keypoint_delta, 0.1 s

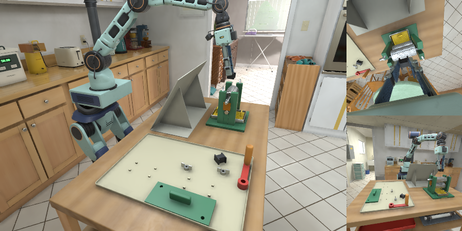R 259 231 935, 21 97 -12, 45 1 89, 32. Base. Camera 487, -1 44 90, 100 3 0

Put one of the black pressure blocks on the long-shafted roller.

R526508546509500508498500495 B500500500
